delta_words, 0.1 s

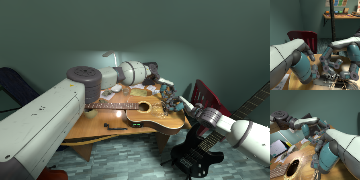R 217 520 459, -86 45 24, 28 3 96, 3, tips 25 41 133, 27 75 135, 9 54 93. L 257 526 533, 18 86 -47, -94 0 -35, 5, tips 24 -40 133, 27 -76 135, 8 -54 93. Base. Head -6 40. Camera 636, 0 64 76, 100 0 0

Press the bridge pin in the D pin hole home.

R up 2 tipaway 0t500500500i500500500m500500500 L right 0 close 1t500499499i500500500m500500500 B500500500 E500500
